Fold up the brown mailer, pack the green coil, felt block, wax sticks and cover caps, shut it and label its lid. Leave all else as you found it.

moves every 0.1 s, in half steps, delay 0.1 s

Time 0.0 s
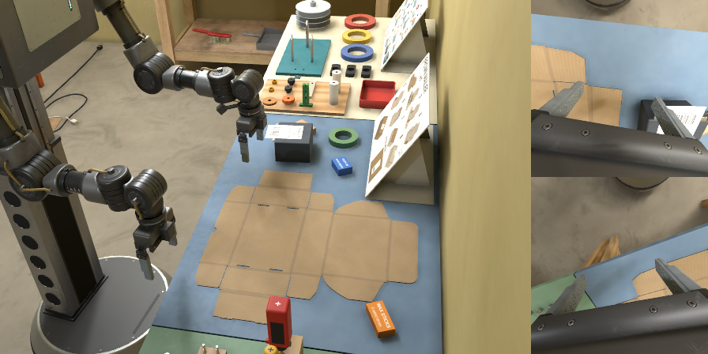C538 R427758501500600500534500594110e355711530 L480758615500600500534500594110e409706646

hold
B503500496
B509500485
B518500470
R502504496 L504502495 B527499455
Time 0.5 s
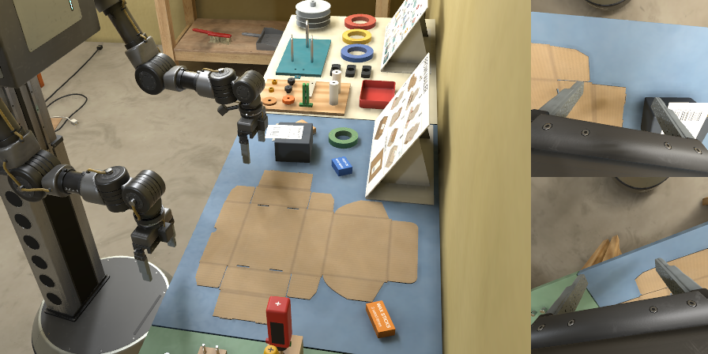C538 R425757497500600500538500592110e355711528 L483757608500600500538500593110e414706642

R502504494 B536498442
R500504494 L504502491 B541497432
B546497426
B548497423
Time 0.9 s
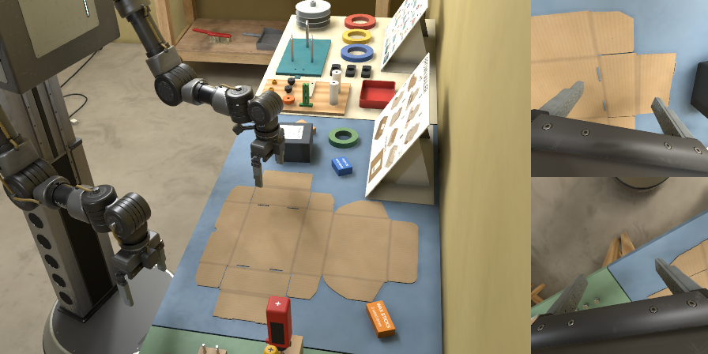C538 R419758477500600500552500585110e354711521 L494758578500600500552500586110e428706627

R498500499 B548497424
B545497426
B541497432
B535498443
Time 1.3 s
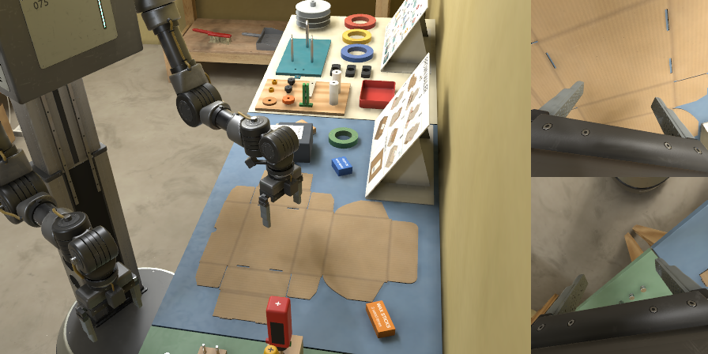C538 R405758451500600500571500571110e351711507 L501758531500600500570500571110e450706590

B528498456
R500496504 L498498506 B519499471
L500498506 B509499486
R502496505 L501498509 B502499502
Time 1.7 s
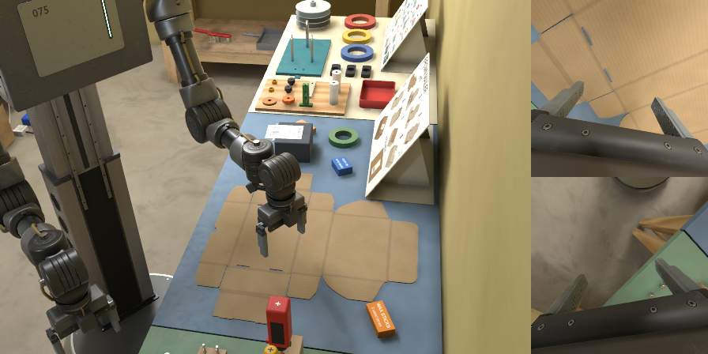C538 R397758441500600500577500564110e350711503 L501758512500600501577500564110e456706576

B499499517
R501498503 B499499533
R504500500 L501500503 B500499547
L504502502 B500499559
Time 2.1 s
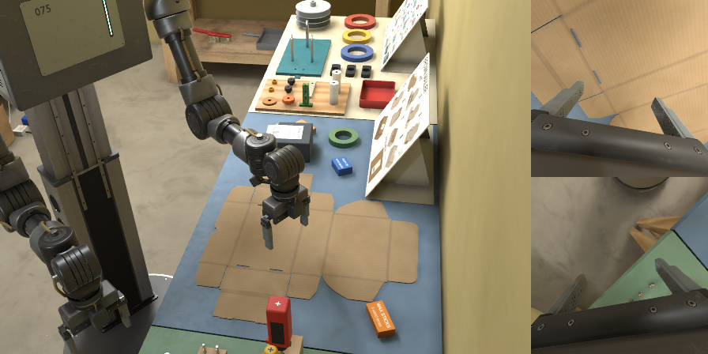C538 R406758444500600500573500568110e353711502 L505758521500600500573500569110e456706580

B500499568
R501498503 L501500503 B500499576
B500499578
L499498502 B500499579
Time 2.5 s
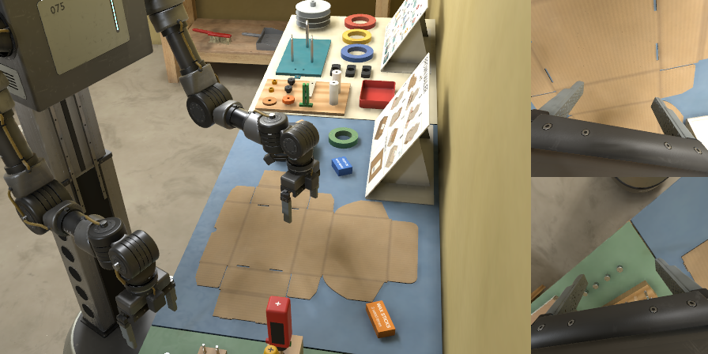C538 R433758453500600500558500581110e369711500 L514758549500600500558500582110e455706596

R500500500 B500499575
B501499569
B501499559
B501499549
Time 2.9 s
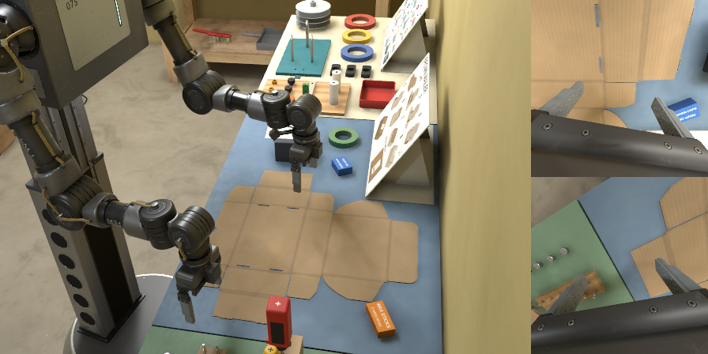C538 R458758469500600500540500592110e386711502 L518758580500600500540500592110e450706614

R496500498 B500499536
L499500497 B500499521
hold
R497500497 L499498493
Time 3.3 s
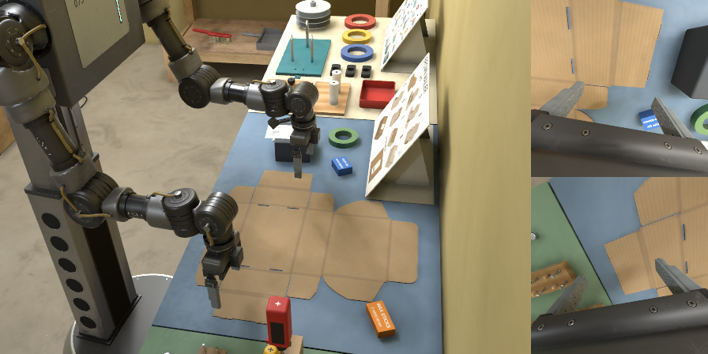C538 R467758478500600500532500595110e395711504 L517758593500600500531500595110e446706622

L500498496
hold
hold
hold
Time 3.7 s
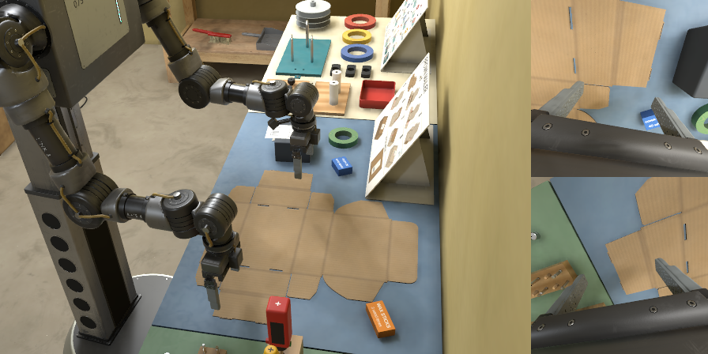C538 R467758477500600500532500595110e394711504 L518758592500600500532500595110e446706622

hold
hold
B500500500
L504498500501504498500
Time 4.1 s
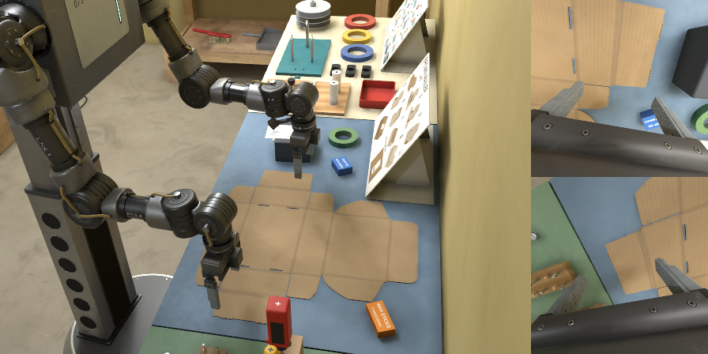C538 R467758477500600500532500595110e394711504 L518758592500600500531500595110e446706622

L517492501503512493500
L538480498507526483500
L560468497513542475500
L577458493517556468500
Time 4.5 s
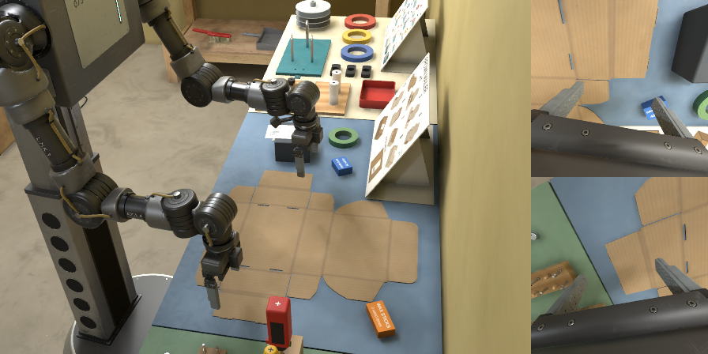C538 R467758477500600500532500595110e394711504 L524755592510599504545492589110e449705625

L587450488522572463500
L589446483528586459500
L585444477536598461500
L574450479543606464500
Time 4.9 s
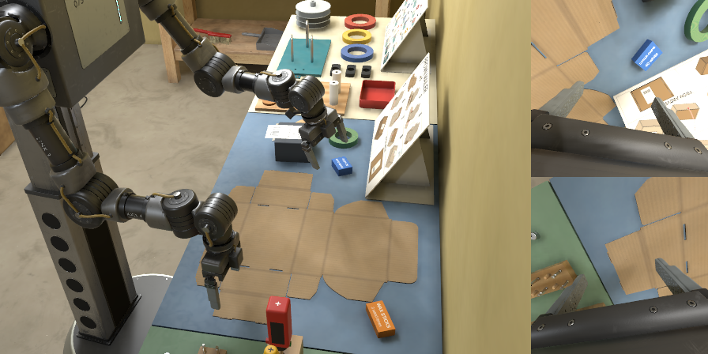C538 R467758477500600500532500595110e394711504 L541745589538592508579463550110e460700633

L559462483550614469500e568450571
L539484499555618477500e567442579
L521500513560618486500e564434581
L510496498556616491500e562428565
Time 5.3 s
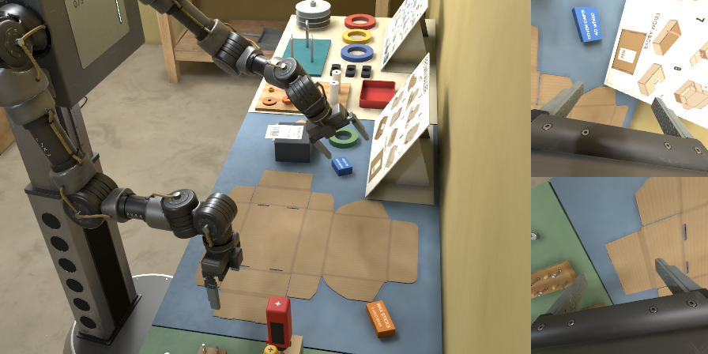C538 R467758477500600500532500595110e394711504 L549740587558582502578446468110e473689647

L502464447539616490500e570416540
L494436404524614490500e573406517
L477430398517608496500e570400507
L461444426517598501500e560402505
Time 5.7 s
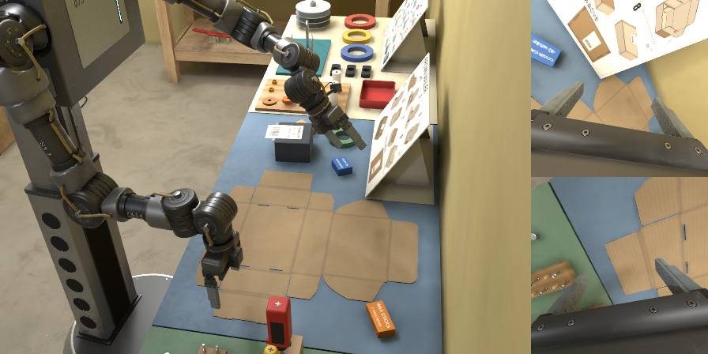C538 R467758477500600500532500595110e394711504 L549733577558579480535454419110e483677652

L453460461520584504500e551406508
L450472490521572507500e539416510
L454480507520558510500e531426509
L461486516517546511500e523438507
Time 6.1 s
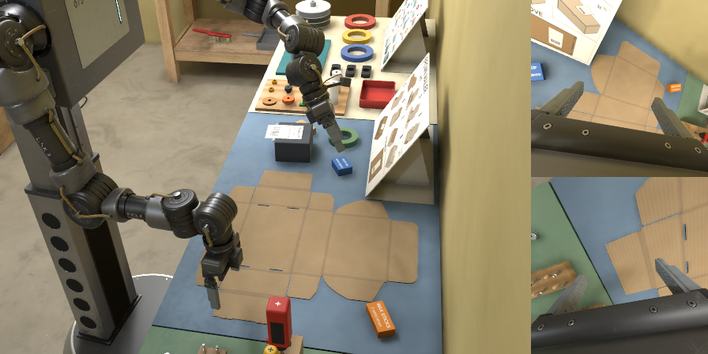C538 R467758477500600500532500595110e394711504 L539725570538585464484468407110e494656654

L469490517513534510500e517450507
L479494515510524506500e510464506
L487496510
L494498504504506502500
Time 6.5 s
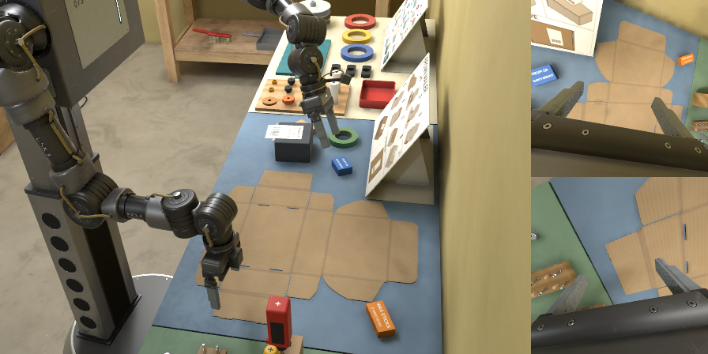C538 R467758477500600500532500595110e394711504 L535724573528589464469473409110e496649655

hold
hold
hold
hold
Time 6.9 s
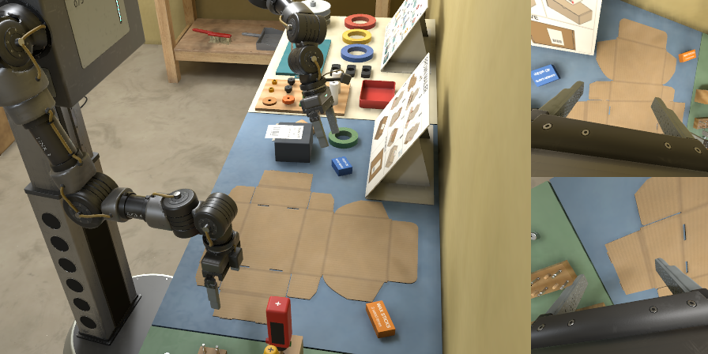C538 R467758477500600500532500595110e394711504 L535724574527590465468474409110e496648655

R509496499497496497500
R529490497492488492500
R554480494485478485500
R578470495479470478500
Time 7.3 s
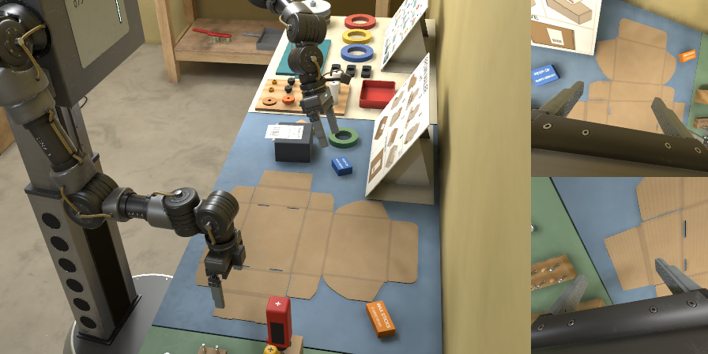C538 R472756477505600495525503597110e396710502 L535724574527590465468474409110e496648655

R601458503473460471500
R620444513469450465500 L500500500
R634434527464438461500
R637428546463430459500
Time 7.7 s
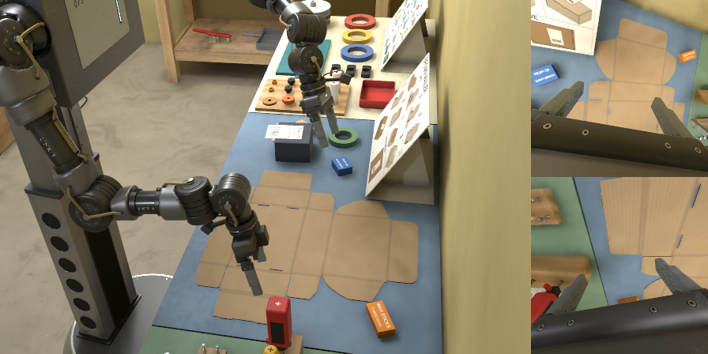C538 R494747479529594481496521598110e401707496 L535724574527590465468474409110e496648655

R637426567459420457500
R626428589459414457500
R607434609458408461500e537462442
R581438618456400465500e537452431
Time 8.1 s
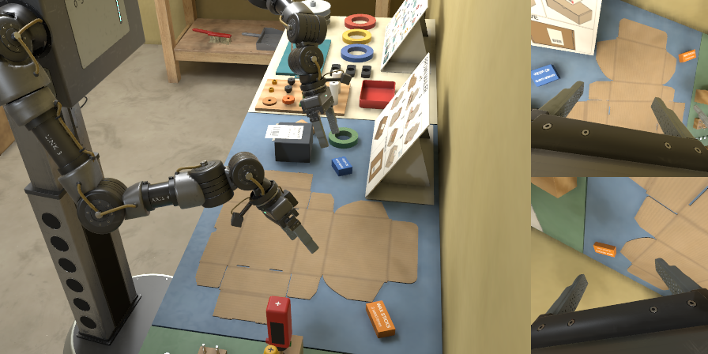C538 R516735491559578481462548579110e407702489 L535724574527590465468474409110e496648655

R552430604442390472500e540434408
R523412566422382479500e538412388
R493408521407382483500e533392373
R464426487400386491500e521380370
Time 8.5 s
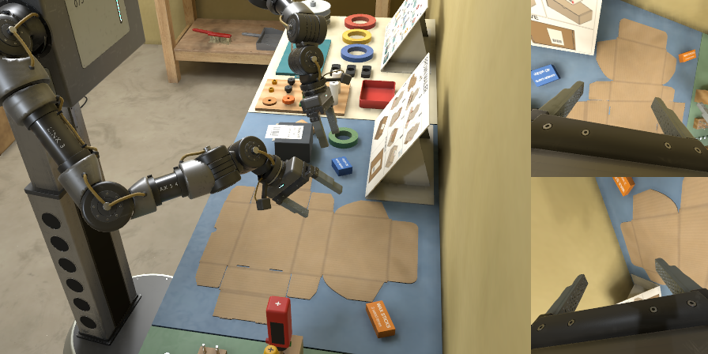C538 R525717508578562504438579498110e416685466 L535724574527590465468474409110e496648655

R438458461405398500500e507380384
R422478442410408508500e493382396
R413494427420420515500e484388409
R409502421430432517500e477400425
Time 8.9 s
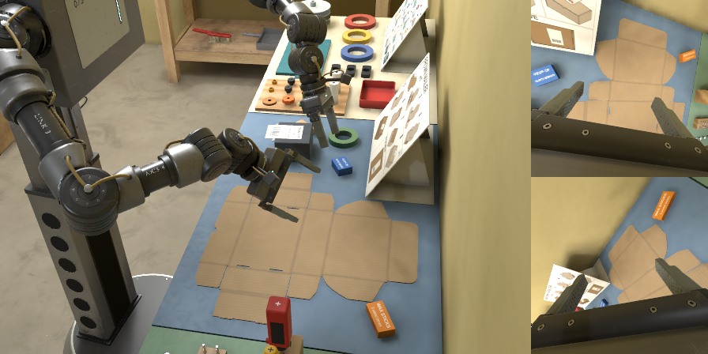C538 R512712499571569512462551423110e416663446 L535724574527590465468474409110e496648655

R410506420440442519500e472412437
R418506425451454519500e474430453
R432504435465466518500e478444465
R448504453475476513500e482460475
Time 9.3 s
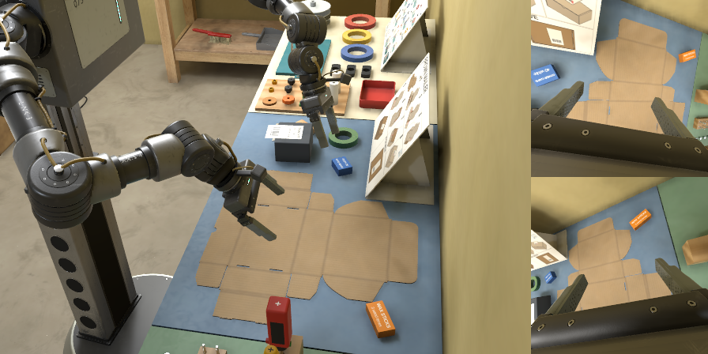C538 R496713484559580507487518403110e410649436 L535724573527590465468474409110e496648655

R468500472485486509500
hold
hold
R500502500
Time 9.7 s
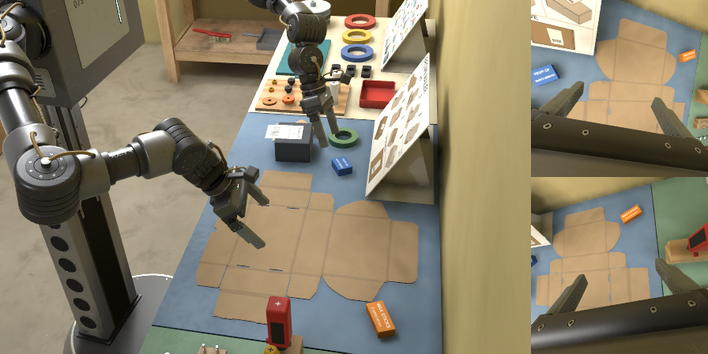C538 R492713481556583506493512401110e409646434 L535724574527590465468474409110e497648655

hold
hold
R476510512502500510460 L461504512504498506460
R451522523502502520460 L420510525508498512460
R436530534504502528460 L395514535508498516460
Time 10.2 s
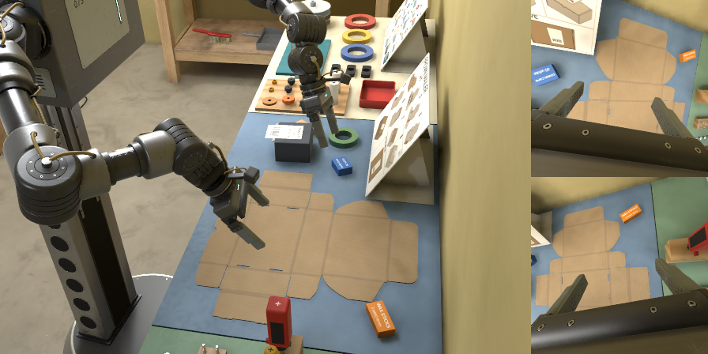C538 R490714481554584506492512401110e409646434 L533724574526590466469474409110e496648655

R434532533504504528460 L394514536510498517460
R437532532506504528460 L395514535510498517460
R435534532505502530462 L396514533512498518467
R436534530505502530500 L393514534512498518500
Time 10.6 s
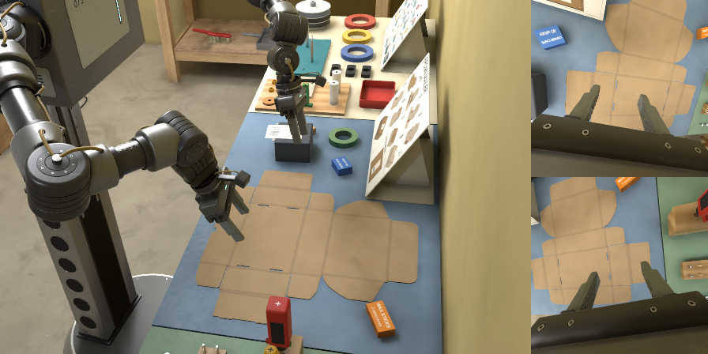C538 R477721488536593508487514402053e413647437 L510727582516595472473477406048e495650660

R435532532505502530500e524502516 L393514534512498518500e502494501
R435530532506502528500e526492515 L393514534512498518500e507482494
R436530534506502528500e526490515 L395514535512496518500e512472487
R434532533506502528500e525496517 L393514534512496518500e508486486
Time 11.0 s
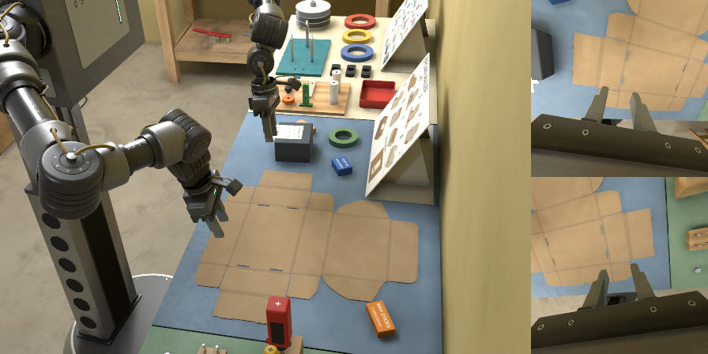C538 R464727494518598511483514402036e418646439 L490730588506598480477482404036e495648660

R438532531504502528500e525494517 L400514532511498515500e508490486
R459520520503502519500e519494512 L433508522506500511500e503496488
R484508508 L469502511504500506500
L495500502
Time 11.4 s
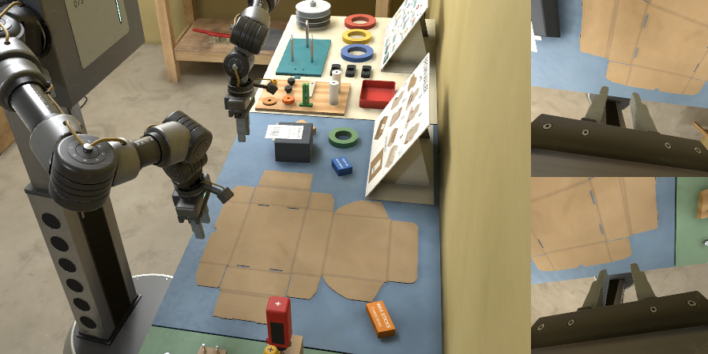C538 R455732499504599513480514403036e421646442 L475732593498599485480485403036e496647658

R500500500
hold
R500502500 L500504500
R500512500e502512501 L500512500e500514500
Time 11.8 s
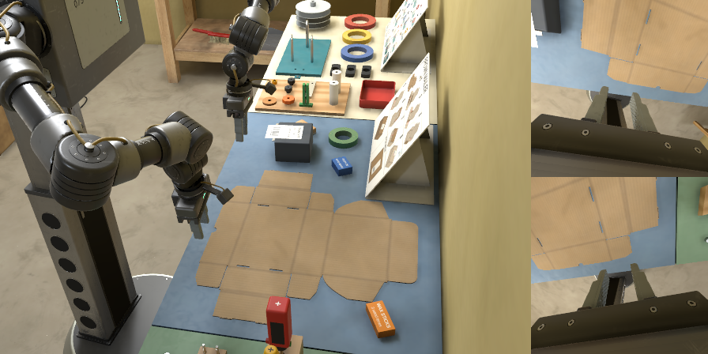C538 R455732499503599514480514403036e421645442 L474732593497599486480486403036e496647658

R500528500e502528501 L499528502e500528500
R500544500e502544501 L500544500e500544500
R500554500e501552503 L500554500e497552501
R500558500e501554503 L501558498e497556501
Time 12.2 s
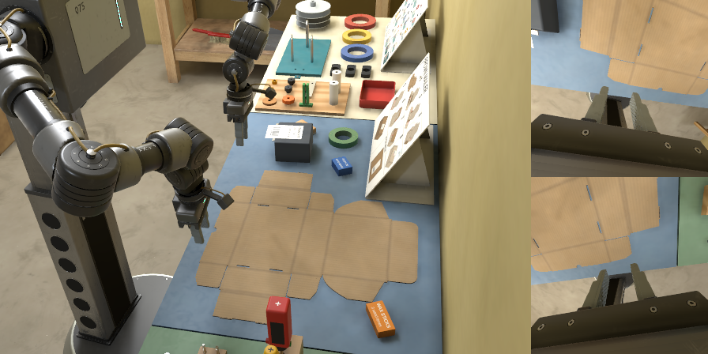C538 R455738499503599514480514403036e421653442 L474738593497599486480486403036e496655658

R500556500e501554503 L500556500e497554501
R500550500e500552500 L500550500e500550500
R500548500e500550500 L500548500e500548500
R498546499e500546500 L500546500e500546500
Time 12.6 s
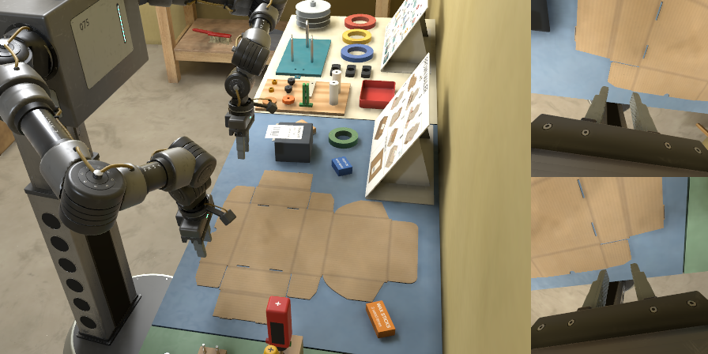C538 R455748499503599514480514403036e421661442 L474748593497599486480486403036e496663658

R498548499e502546501 L500548500e500546500
R500546500e502548501 L500546500e500546500
R500548500e502550501 L500548500e500548500
R500544500e502548501 L500544500e500546500
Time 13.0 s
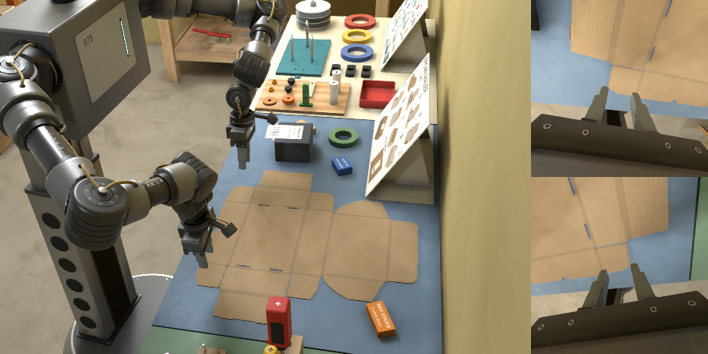C538 R455758499503599514480514403036e421672442 L474758593497599486480486403036e496674658

R500534500e503540499 L500534500e503538499
R500520500e501524498 L500520500
Re502510501 L498506499
hold
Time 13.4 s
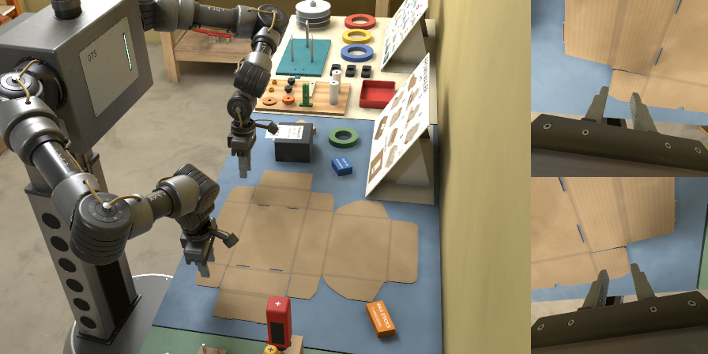C538 R455764499503599514480514403036e421677442 L474764593497599486480486403036e496679658

hold
hold
hold
R499538502 L499540502
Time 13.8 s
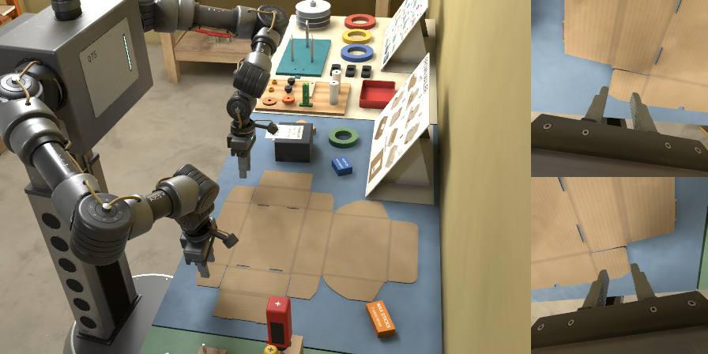C538 R455764499503599514480514403036e421677442 L474764593497599486480486403036e496679657

R499572502499500502500 L499574502
R497574501 L498576504
R500546500 L502546501
R500526500 L502526501
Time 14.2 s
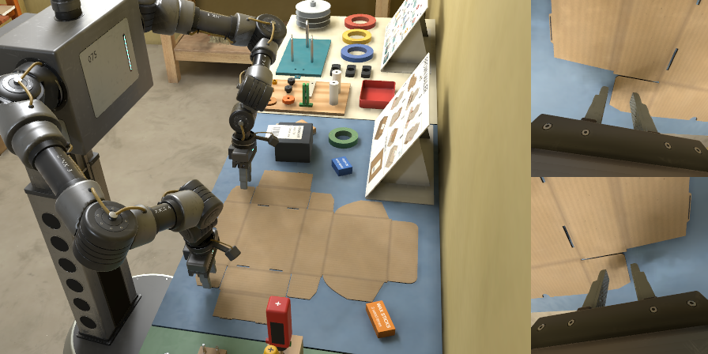C538 R455775500502599513480514403036e421684444 L474776593497599486480486403036e493687658

R497522501 L497520501
hold
hold
hold
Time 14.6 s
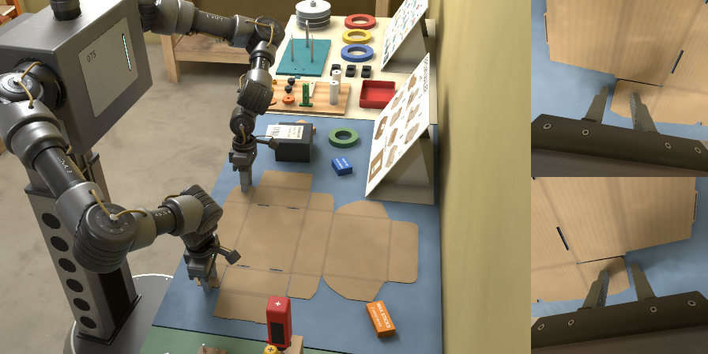C538 R455777500503599513480513403036e421686445 L474777594498599486480486403036e493688658

R502506512 L496508490
R502504520 L495506481
R505502526 L493504475
R504502521 L494502474
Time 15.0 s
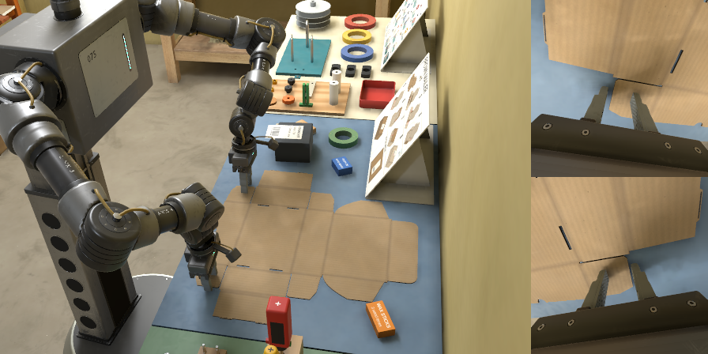C538 R455777502502599512480512403037e422686446 L474777592498599488480488403037e494689655

R504500512 L496500483
R502494512 L497496486
R502480512 L497480486
R503462514 L498462484
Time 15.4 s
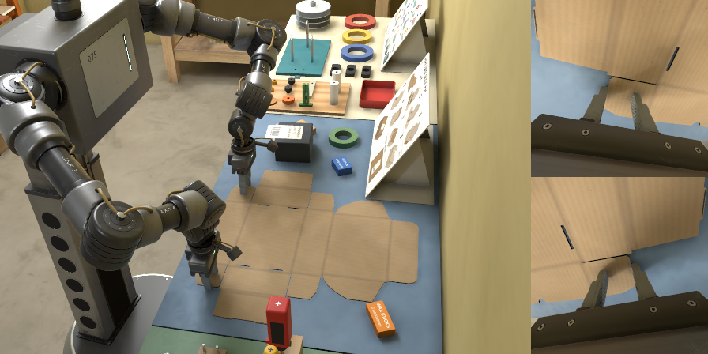C538 R455777502502599511479511403039e423686447 L474777591497599488480488403039e494689654

R505444524 L495442474
R506442528 L494442472496500500500
R500478504 L500476496
R494524472 L506524528
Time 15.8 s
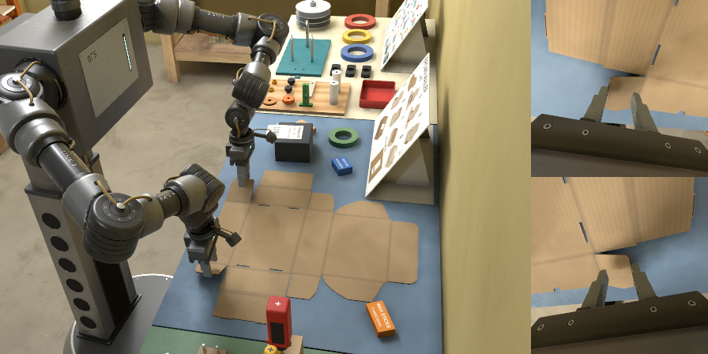C538 R455767505502599512479512403038e425681446 L473767589498599488480488403038e496683651

R492554458 L508556542
R494554472 L507556531e480526537
R500538504 L499538497
R506514526 L494512474
